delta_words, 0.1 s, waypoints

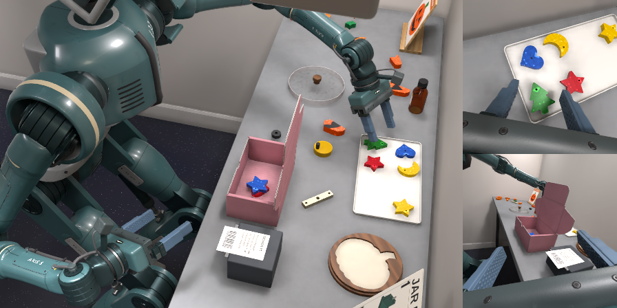R -122 963 768, 68 7 73, 68 -43 -59, 110. L 386 1072 1154, 37 85 -38, -71 0 -70, 64. Base. Camera 1127, 0 71 71, 100 -1 0

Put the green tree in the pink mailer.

R right 0 L right 5 down 25 near 10 tipaway 0 close 8 B500500500
